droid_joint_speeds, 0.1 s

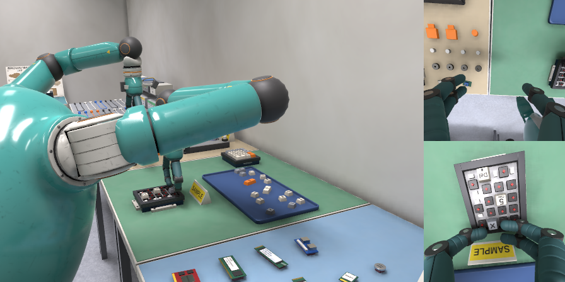R joints 122 61 -80 129 98 -83 35, 380 -91 35, -1 -1 -100, 50 86 -1, 19, tips 0 -20 130, 12 17 131, -12 16 130. L joints 129 75 -73 109 -69 99 -49, 473 186 171, 1 0 -100, -41 -91 0, 97, tips 0 58 145, 12 -57 146, -12 -57 147. Torso joints 343. Base. Camera -238 -799 417, 71 65 -26, 67 -74 -3

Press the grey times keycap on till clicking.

[-0.05, 0.18, 0.13, 0.19, -0.15, 0.23, 0.04, 0.85, 0.000, 0.000, 0.000, 0.000, 0.000, 0.000, 0.000, 0.000, 0.000, 0.00, 0.00, 0.00, 0.00, 0.00, 0.00, -0.01, 0.22, 0.000, 0.000, 0.000, 0.000, 0.000, 0.000, 0.000, 0.000, 0.000, 0.000, 0.000, 0.000, 0.00]
